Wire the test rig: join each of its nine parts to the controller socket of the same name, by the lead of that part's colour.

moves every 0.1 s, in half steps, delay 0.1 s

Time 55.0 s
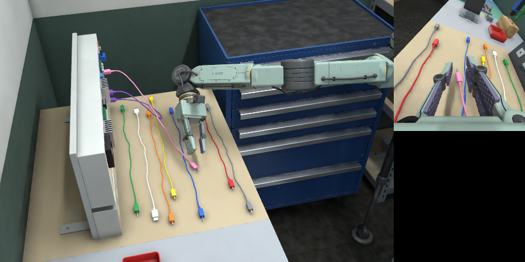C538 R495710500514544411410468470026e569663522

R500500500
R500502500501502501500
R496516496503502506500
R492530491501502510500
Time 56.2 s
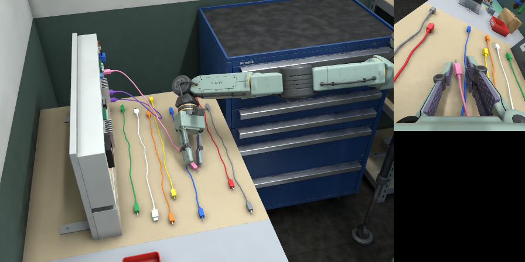C538 R492719498509547412412462471026e569668521

R500500500500500500474
hold
hold
hold
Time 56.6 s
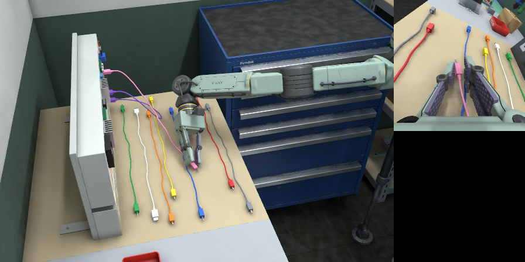C538 R492719498509547412412462471013e569668521

hold
hold
hold
hold
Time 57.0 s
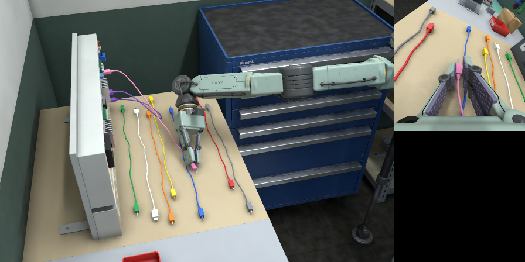C538 R492719498509547412412462471012e569668521

hold
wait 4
R499500499
hold
hold
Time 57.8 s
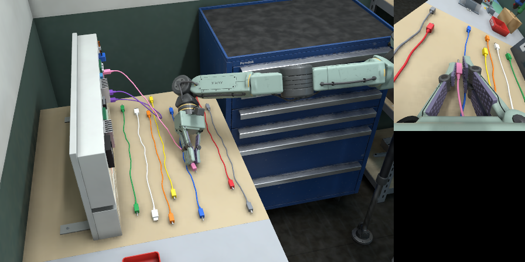C538 R492719498509547412412462471012e569668522

hold
R511500503
R521500507500500500513
R517500506
hold
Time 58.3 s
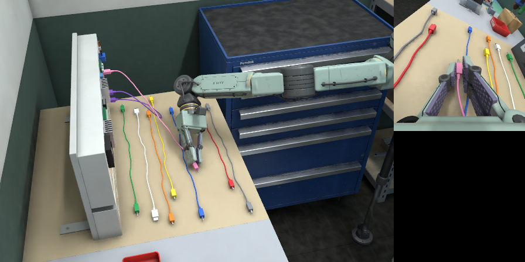C538 R494719498509547412412462471013e570666519

hold
hold
hold
R496502501497498494500
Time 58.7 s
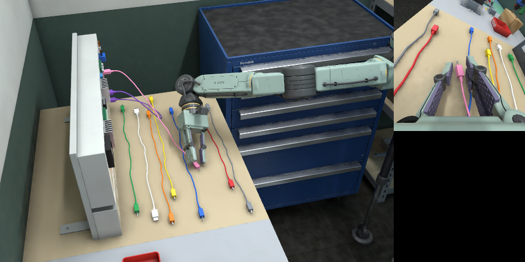C538 R495719499509547412412462471025e570666519

R492504503496498490500
R491506506499498490500
R493504504499500493500
R497502503499500496500
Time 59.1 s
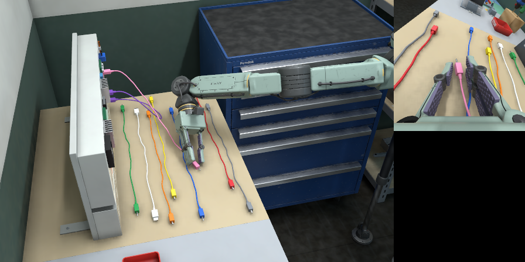C538 R493720499513545412410468470025e568670525

hold
R500500500
R500500500500500500475
hold
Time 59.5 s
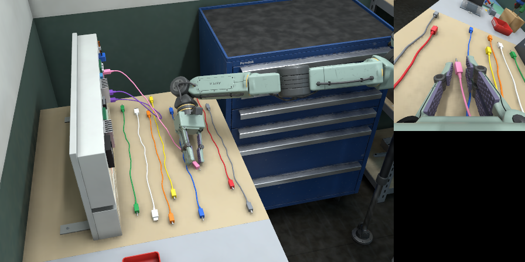C538 R493720499514544411410468470024e568670526

hold
hold
hold
hold
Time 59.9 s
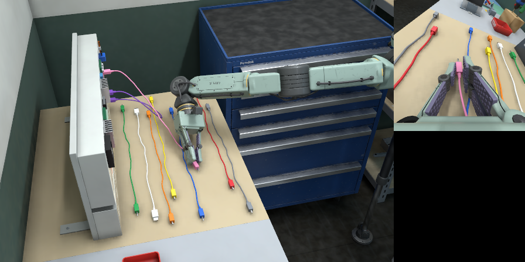C538 R493720499514544411410468470013e568670526

hold
hold
hold
hold
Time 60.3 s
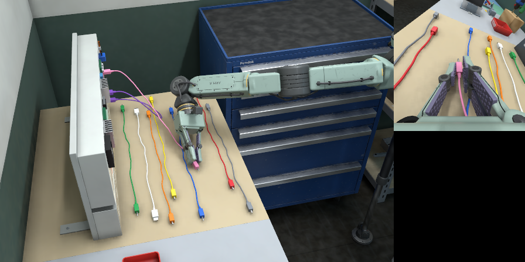C538 R493720500514544411410468470012e568670526

R504476504500504500500
R507448513501508499500
R500428528501518499500
R486428542500528497500
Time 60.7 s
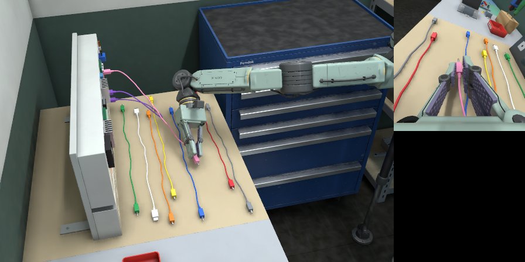C538 R494713501510544411409469475012e569665523

R476434549500536497500
R471438554501538496500
R471442556500538497500
R469448562500540497500
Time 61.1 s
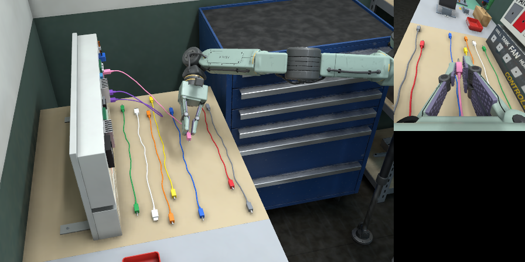C538 R489699512487545412404471499012e571653520

R467456564500540497500
R467462566500540497500
R464470572500540497500
R463476576500540497500
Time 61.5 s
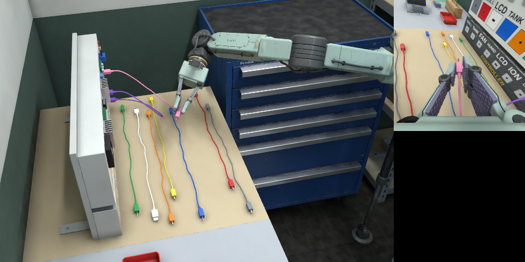C538 R482690527463545419408473527012e574644520

R463480576500540497500
R461482578500540497500
R461484578499540499500
R461486575497540497500e496512501
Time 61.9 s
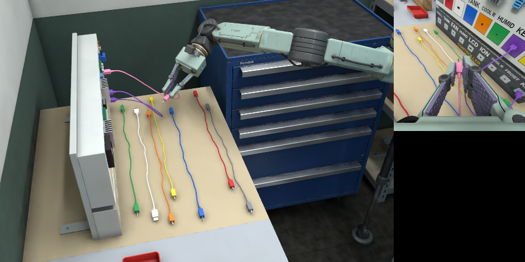C538 R473685545440546435421476556012e574640524

R460494565497540497500e494518494
R456504555499540499500
R457512542499536499500
R457520531499534499500
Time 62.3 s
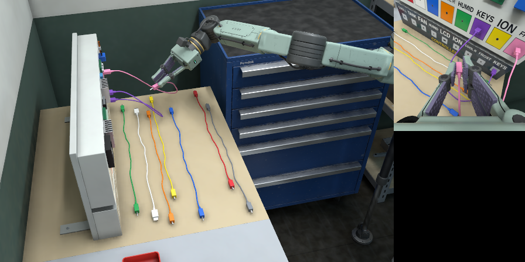C538 R465685557426546451437478574012e573643523

R457528520499534499500
R456538510499534499500
R455544500499534499500
R452550494499534499500
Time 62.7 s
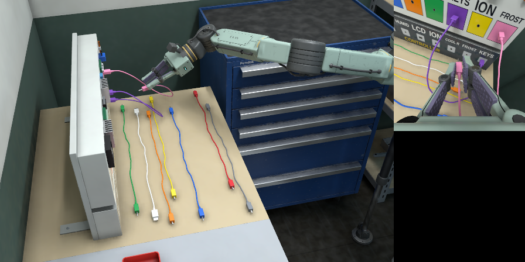C538 R456691561417547469456480588012e573647520

R451554490499534499500
R452556488499532499500
R452552488500528500500
R449546486500522500500
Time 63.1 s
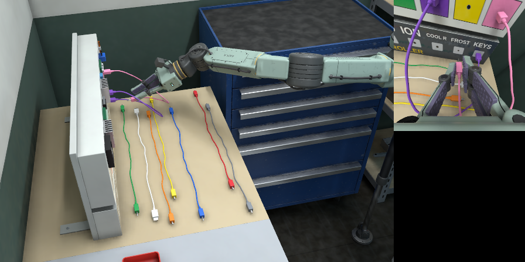C538 R446702560413547489478482596012e572655515

R451536487500514500500
R456526487
R475514491
hold
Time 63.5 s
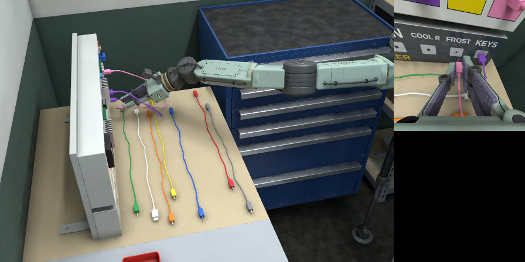C538 R436708558412547497487482597012e570663519

hold
R500502497
R499502499
R496502499
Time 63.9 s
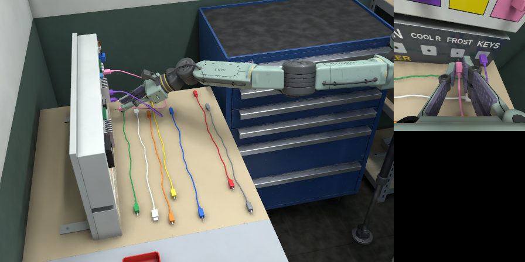C538 R436708557412547497486482597012e570664520

R482502496
R472502491
R475502494
R482500496
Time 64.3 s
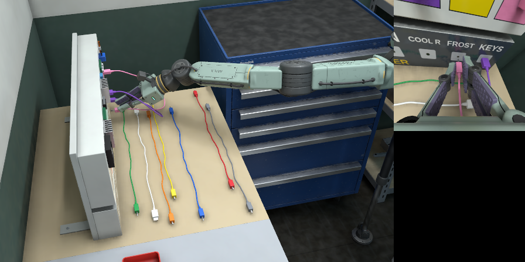C538 R431709556412548496486482597012e568667525

hold
hold
R489500497
R479500496499500501500
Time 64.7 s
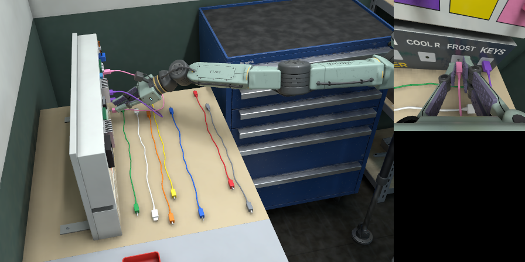C538 R430709556412548497486482597012e568668527

R473502496
R473504496499500504500
R477506497
R480506497
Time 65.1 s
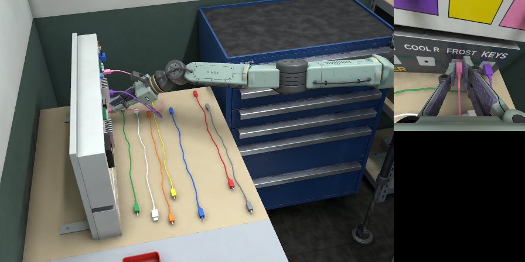C538 R427709556412548496486483597012e567670533

hold
hold
R493504499
R500502500501502501500
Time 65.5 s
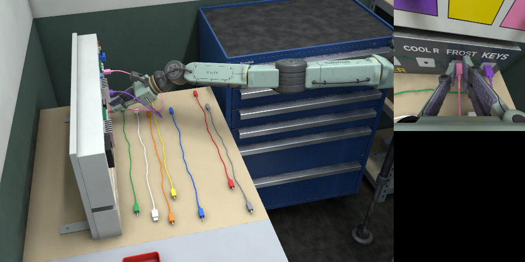C538 R427709555412547495486483597012e567671533

R500502500
R500502500
hold
hold
R500502500500500500512
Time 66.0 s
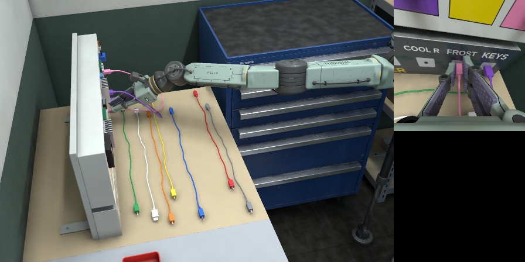C538 R427709555412547496486482597012e567670532

hold
hold
hold
hold
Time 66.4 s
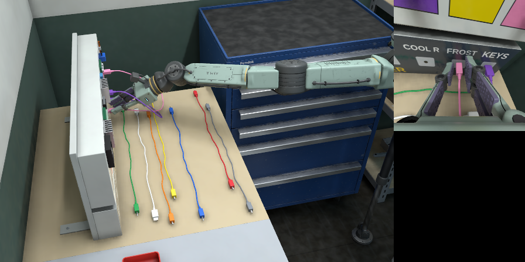C538 R427709555412547496486482597024e567670532

hold
R513490501
R533472504e512452446
R555460504e520430427
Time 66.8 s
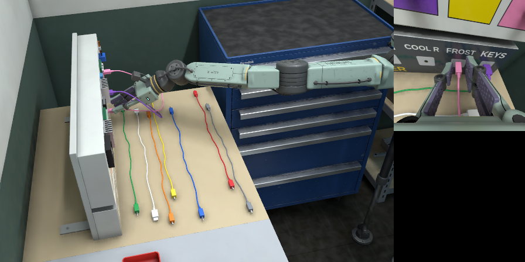C538 R430707556412547496486482597024e568666527

R572456510
R583458513
R592456513501498499500
R599450506501490499500
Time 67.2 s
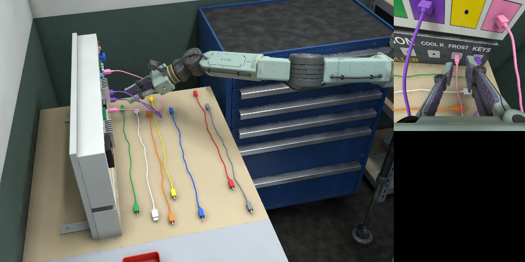C538 R444699558412547496486482597024e572655514

R598450491501482499500
R593450475503474500500e534458458
R584454459503466500500e526476466
R571462449503462500500e517496472
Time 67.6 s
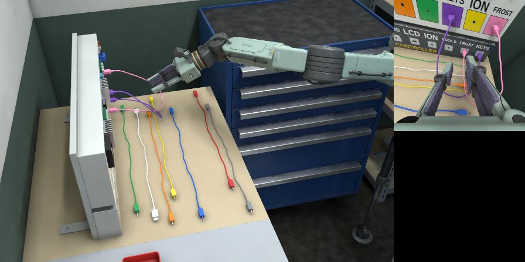C538 R467687553414547481469480593024e582642501

R562468438503460500500e514498477
R553478431503460500500
R544486422503458500500
R536496417503458503500
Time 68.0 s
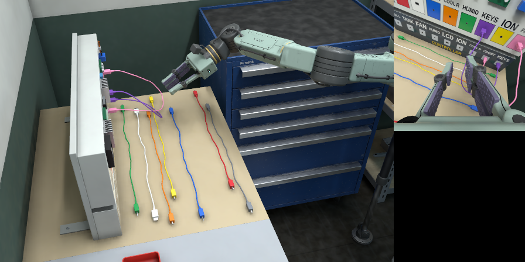C538 R478682541420547461447478582024e585641497

R527506411503460503500
R523512407501460501500
R522514403501460501500
R522514403501460501500
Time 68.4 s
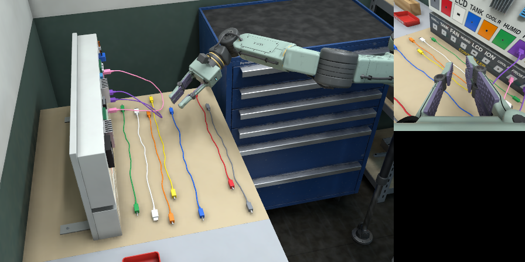C538 R484684519436546438424475561024e587642494

R522514405501462501500
R517518410501462504500e499510496
R512526412501460504500
R506534415500460503500
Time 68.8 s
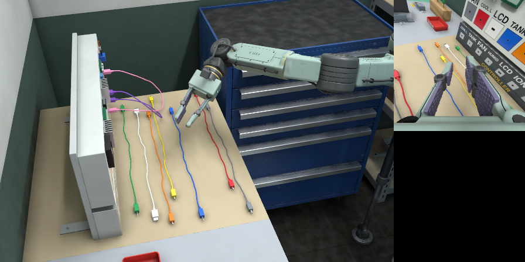C538 R487687502452545425412473540024e587644492

R499542419500462503500e477524520
R492548426500462503500e472534528
R485554431500462503500
R480560441500464503500
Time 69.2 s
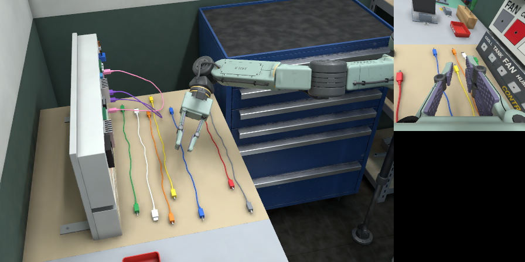C538 R487696485475545414405471513024e582650496

R479558448500468503500
R482550456500472503500
R485538467499480504500
R489524480500488503500
